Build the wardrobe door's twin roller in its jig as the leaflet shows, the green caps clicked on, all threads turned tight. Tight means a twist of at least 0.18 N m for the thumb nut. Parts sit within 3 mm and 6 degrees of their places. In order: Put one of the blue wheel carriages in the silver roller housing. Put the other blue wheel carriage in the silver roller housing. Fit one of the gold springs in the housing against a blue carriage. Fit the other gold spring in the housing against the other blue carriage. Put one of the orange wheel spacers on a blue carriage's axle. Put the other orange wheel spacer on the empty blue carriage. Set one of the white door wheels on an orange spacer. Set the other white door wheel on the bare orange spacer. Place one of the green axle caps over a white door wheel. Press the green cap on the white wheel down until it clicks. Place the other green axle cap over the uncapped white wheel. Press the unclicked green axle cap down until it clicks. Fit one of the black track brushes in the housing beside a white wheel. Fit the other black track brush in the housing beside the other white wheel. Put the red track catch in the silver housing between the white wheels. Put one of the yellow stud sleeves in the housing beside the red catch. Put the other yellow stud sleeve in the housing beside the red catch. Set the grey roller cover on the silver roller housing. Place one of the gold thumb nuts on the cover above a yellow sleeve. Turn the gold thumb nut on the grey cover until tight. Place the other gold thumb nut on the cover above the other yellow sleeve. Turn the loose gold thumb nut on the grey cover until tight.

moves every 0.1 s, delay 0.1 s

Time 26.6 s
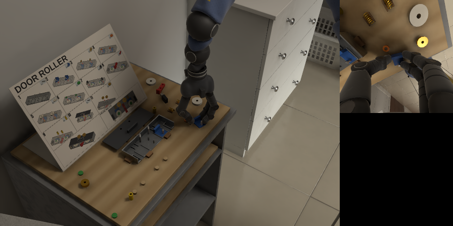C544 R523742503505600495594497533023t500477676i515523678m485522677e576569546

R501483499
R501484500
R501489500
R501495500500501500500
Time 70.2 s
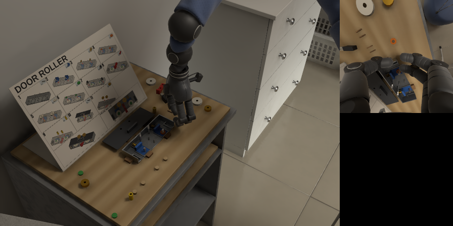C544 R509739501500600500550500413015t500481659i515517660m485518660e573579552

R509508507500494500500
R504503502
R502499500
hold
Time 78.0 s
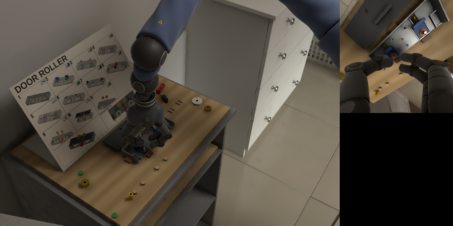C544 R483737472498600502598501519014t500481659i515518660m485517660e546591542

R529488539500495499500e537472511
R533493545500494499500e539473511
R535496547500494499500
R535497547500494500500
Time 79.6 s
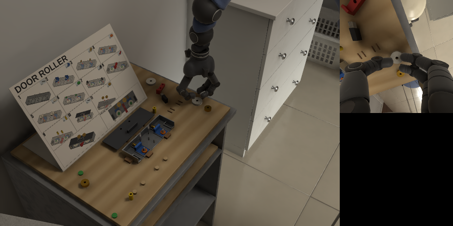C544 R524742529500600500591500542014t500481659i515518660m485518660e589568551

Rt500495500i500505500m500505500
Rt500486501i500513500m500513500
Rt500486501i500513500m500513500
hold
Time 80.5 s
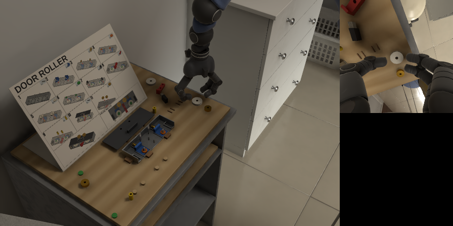C544 R524742529500600500591500542042t500467659i515531660m485531660e589568551

R501510499500499499500
R501512499
R501509499500500500500
R501505499
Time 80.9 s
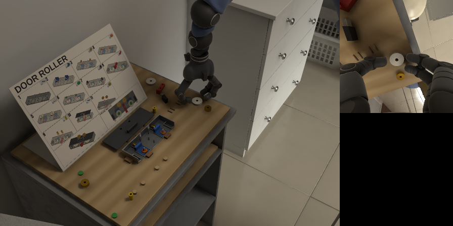C544 R524747529501600500590499543042t500467659i515532660m485531660e585572552

hold
hold
Rt500502500i500499500m500499500
Rt500510500i500491500m500491500
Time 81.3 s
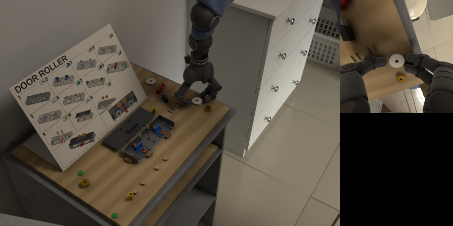C544 R524748529500600500591499542042t500467659i515532660m485531660e585572553

R501498500t500512500i500488500m500488500
Rt500500499i500499500m500499500
Rt500500499i500500499m500500499
Rt500501498i500500498m500500498
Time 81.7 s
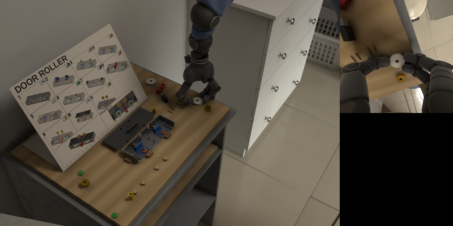C544 R524747529500600500591500542030t500473659i515525660m485525661e585572553

Rt500504499i500497499m500497499
Rt500504499i500497499m500497499
Rt500499501i500501501m500501501
Rt500501500i500499500m500499500
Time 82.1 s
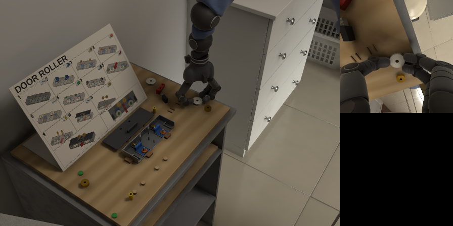C544 R524747529500600500591500542028t500475658i515525659m485525660e585572553

Rt500503499i500498499m500498499
Rt500504499i500496499m500496499
Rt500504498
R501498500
R500496500t500505498
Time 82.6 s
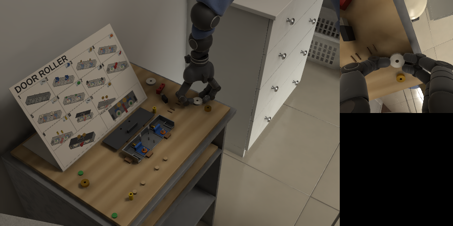C544 R524747529500600500591500542027t500475658i515525660m485525660e585572553

R500491500
R501485499
R502483499
R501485499
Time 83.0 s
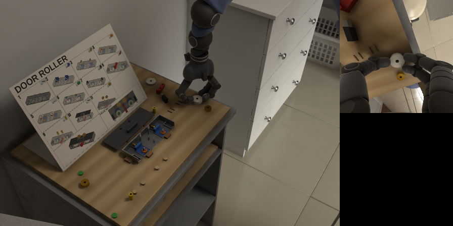C544 R524743529500600500591500542027t500475658i515525660m485525660e588568551

R501490499
hold
hold
hold
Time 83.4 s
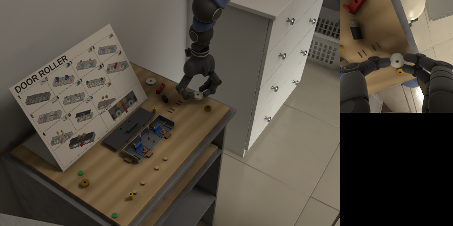C544 R524740529500600500591500542027t500475658i515525660m485525660e589567551

hold
R497494495
R492489488
R484485477
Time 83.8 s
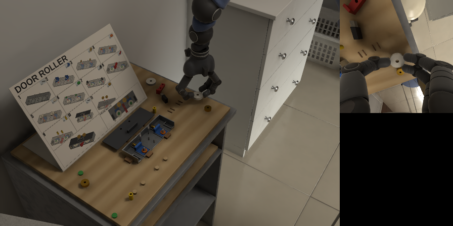C544 R523739528500600500591500542027t500475658i515525660m485525660e588566550

R476485467501500500500
R470489460
R467493456
R466498455501500500500
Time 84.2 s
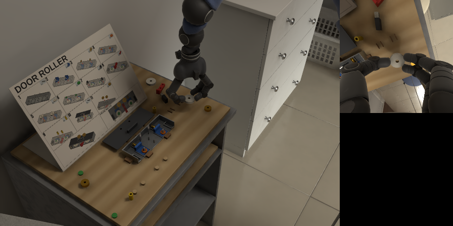C544 R512734513500600501591499542027t500475658i515525660m485525660e578569547

R466501455
R469506458
R473510462500500501500
R481511473
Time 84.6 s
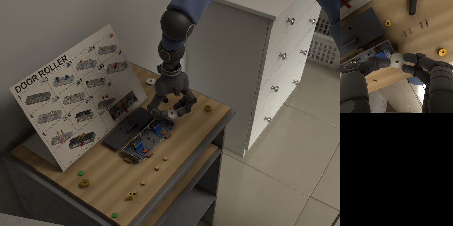C544 R498736495501600503591498542027t500475658i515525660m485525660e560580545

R490509484
R496504493500500501500
hold
hold
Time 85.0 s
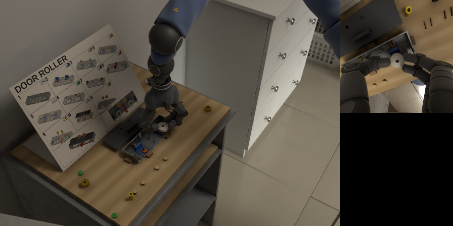C544 R493740489500600503591498542027t500475658i515525660m485525660e555584545

hold
R501499500
R501501500499500500500
R501502501498500499500
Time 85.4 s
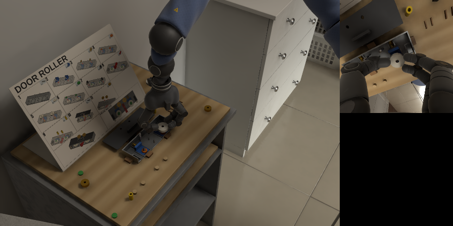C544 R493740489500600503591499542027t500475658i515525660m485525660e556585545

R501503501
R502504500
R502505500
R501503500
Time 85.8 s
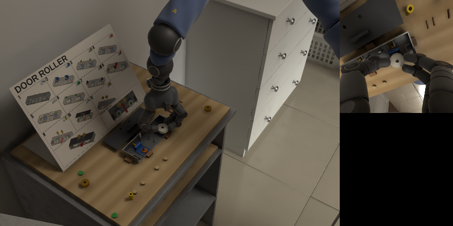C544 R493742489501600501591499542027t500475658i515525660m485525660e555586545

R501502500
hold
hold
hold
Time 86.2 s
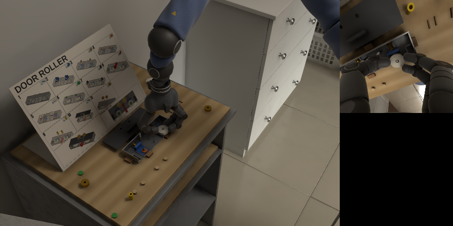C544 R493743489501600501591499542027t500475658i515525660m485525660e555587545

Rt500502499i500498499m500498499
Rt500499500i500499500m500499500
Rt500498500i500502500m500502500
Rt500497500i500503500m500503500
Rt500496500i500504500m500504500
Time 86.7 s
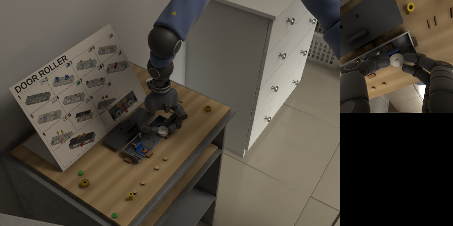C544 R493743489501600501591499542030t500473658i515526660m485526660e555587545

hold
hold
hold
R501497499
R501493499
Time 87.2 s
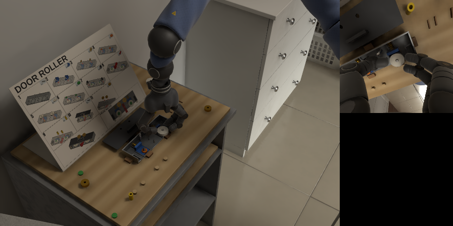C544 R493743489501600501591499542036t500470658i515529660m485528660e555587545

R502486503
R504478510
R507476522
R511479537
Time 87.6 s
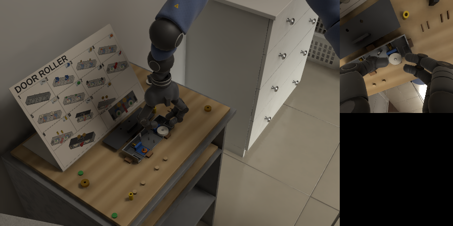C544 R494736494501600501591499542036t500470658i515529660m485528660e561580545

R513485550499500500500
R513492558
R511499561
R508502562
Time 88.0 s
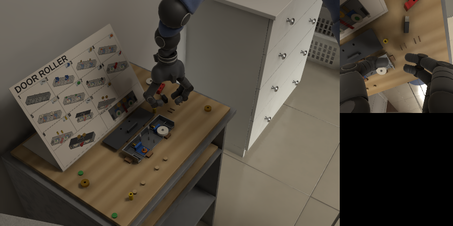C544 R499733517501600500591499542036t500470658i515529660m485528660e575572548

R505503561501500501500
R501502562
R492502558
R480503555
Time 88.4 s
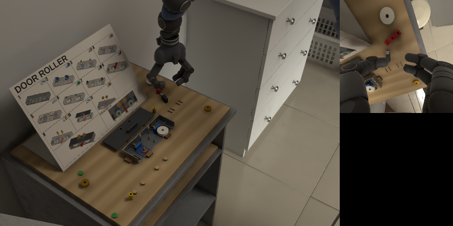C544 R498734543500600500591500542036t500470658i515529660m485529660e580571550

R470506544
R463510529
R467512515
R478513503
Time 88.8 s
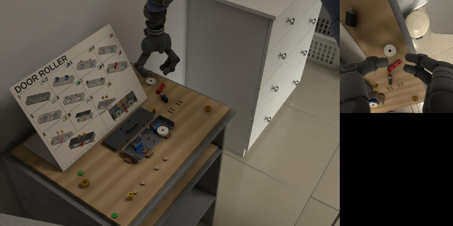C544 R484739558501600500591500542036t500470658i515529660m485529660e570579550

R489508497
R497503498
R500499499500500501500
hold
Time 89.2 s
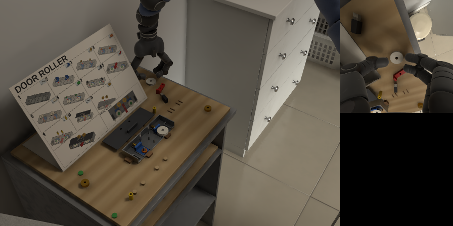C544 R481741557500600500591500542036t500470658i515529660m485529660e567581550

hold
hold
R501501499t500497500i500503500m500503500
R502505498
R502509499t500497500
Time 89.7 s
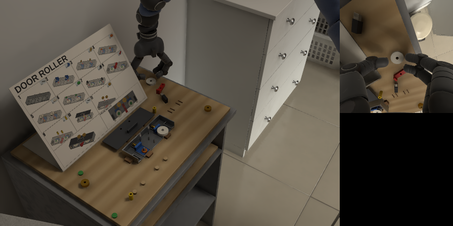C544 R481742557500600500591500542038t500469658i515530660m485530660e567582551

R502512499
R502510499
R502506499
hold
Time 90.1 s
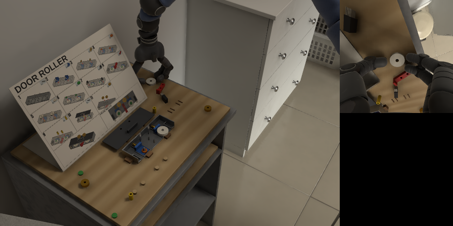C544 R481747557500600500591500542042t500467658i515531660m485531660e565585551

hold
hold
R501498500t500510501i500491500m500491500
Rt500512501i500488500m500488500
R501498500t500502500i500499500m500499500
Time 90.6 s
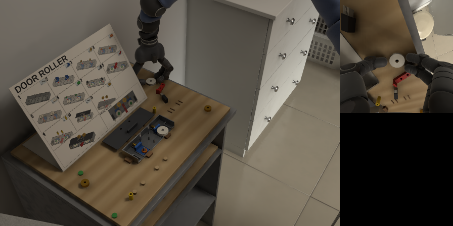C544 R481747557500600500591500542033t500472659i515528660m485528661e565585551

Rt500501499i500500499m500500499
Rt500501498i500500498m500500498
Rt500503499i500498499m500497499
Rt500503499i500497499m500497499
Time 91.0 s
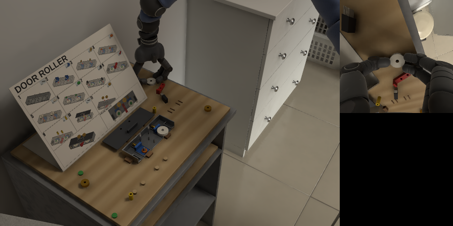C544 R481747557500600500591500542028t500475658i515525659m485525659e565585551

Rt500499501i500496501m500499501
Rt500499500i500500501
Rt500501499i500499499m500498499
Rt500504498i500498498m500498498
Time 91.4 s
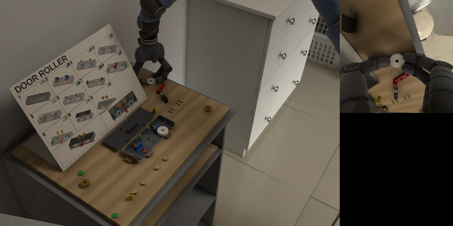C544 R481747557500600500591500542027t500475658i515525660m485524660e565585551

Rt500502499i500499499m500499499
R502497500
R502495500m500498499
R501491500t500503499i500498499m500497499
R501486500
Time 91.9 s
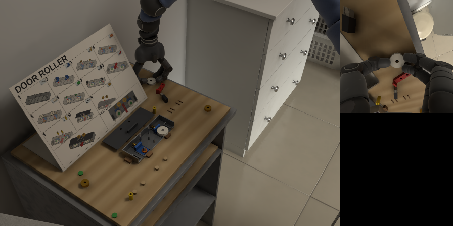C544 R481746557500600500591500542027t500475658i515525660m485524660e566584551

R501483500
R501484499
R501489500i500497499
R501495500
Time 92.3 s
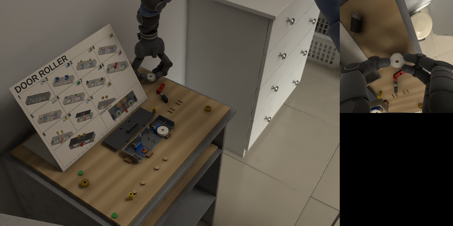C544 R481741557500600500591500542027t500475658i515525660m485524660e568580550

Rt500504499
hold
hold
R506492500m500496499
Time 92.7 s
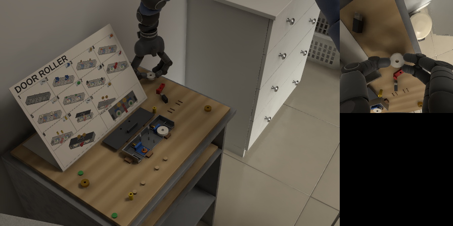C544 R481740557500600500591500542027t500475658i515525660m485524660e568581550

R513487500
R525484495
R534484485t500505498i500496499
R533488470
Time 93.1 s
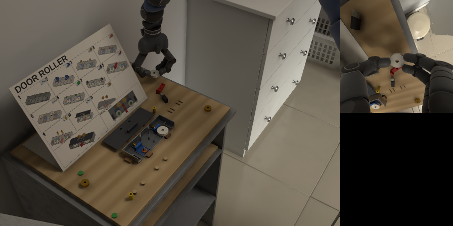C544 R489736556500600500591500542027t500475658i515525660m485524660e575573549

R526493456e511495501
R515497447
R504498442
R496498441
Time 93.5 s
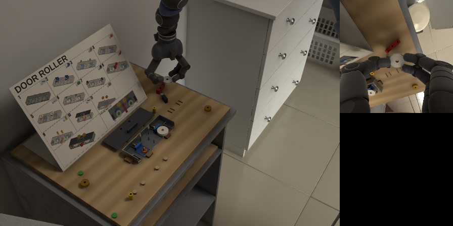C544 R497733536499600501591500542027t500475659i515525660m485524660e578571549

R491497440
R488497441500500500500
R486497443
R485499443
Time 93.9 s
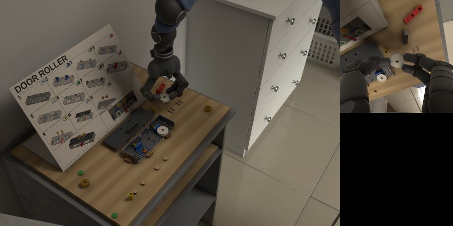C544 R493733511499600501591500542027t500475659i515525660m485524660e568575546

R484500443
R483501444499501501500
R483503445
R483507449500500501500
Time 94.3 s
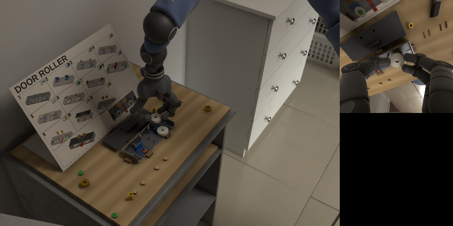C544 R486734487499600501591501542027t500475659i515525660m485524660e553585543

R485511455
R489512466
R494510479
R499504491
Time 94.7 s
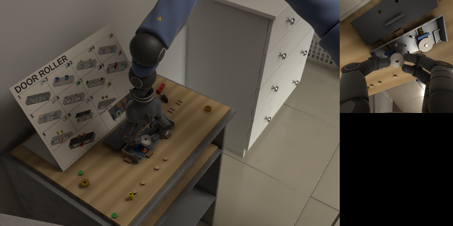C544 R479739470499600502591500542027t500475659i515525660m485524660e541596539

R501500497
hold
hold
R501499501
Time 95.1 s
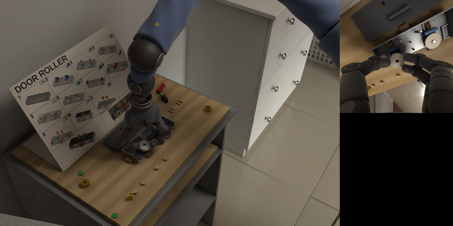C544 R479740468498600501591501542027t500475659i515525660m485524660e540597539

R501500501499500501500
R501502501
R501503501499500500500
R501504500
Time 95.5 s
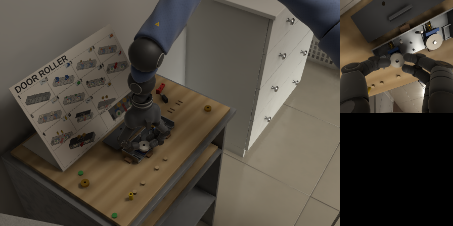C544 R479741469498600500591502542027t500475659i515525660m485524660e541597540

R501503500
R502503500
hold
R502500500
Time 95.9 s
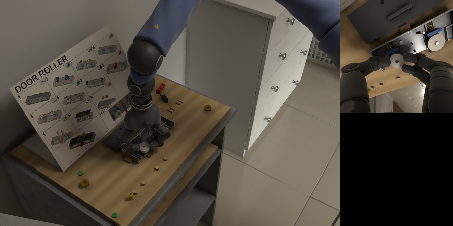C544 R479743469498600500591502542027t500475659i515525660m485524660e540599540

hold
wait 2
Rt500503498i500498499m500498499
Rt500499500i500499500m500499500
Rt500498500i500502500m500502500
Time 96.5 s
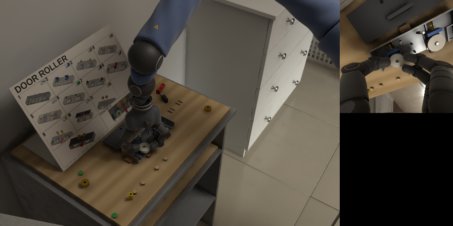C544 R479743469498600500591502542027t500475658i515525660m485524660e540599540

Rt500497500i500503500m500503500
Rt500496500i500504500m500504500
Rt500496500
hold
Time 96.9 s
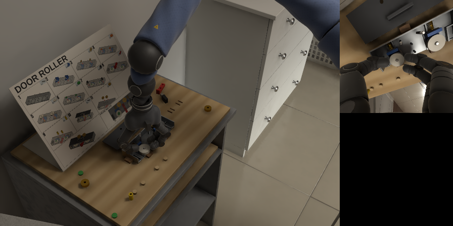C544 R479743469498600500591502542034t500471658i515528660m485528660e540599540

hold
R501497499
R501493499
R498487498
R493479496
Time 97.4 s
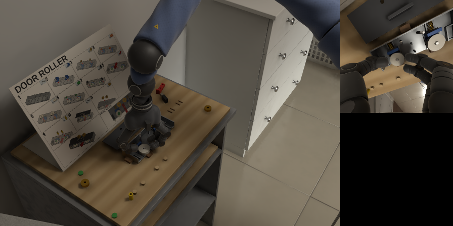C544 R479741469498600500591502542036t500470658i515529660m485528660e541598540

R484477491
R473480486e485506489
R466486483e478509483
R465492482
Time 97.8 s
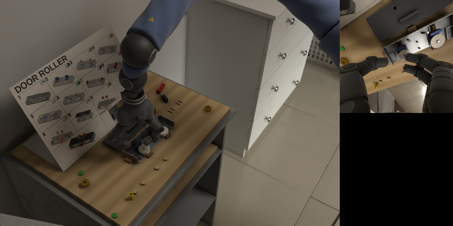C544 R470733464498600500591502542036t500470658i515529660m485528660e536597535

R466495483500500500500
R468497483
R467499483e476485459
R465502482e475477448
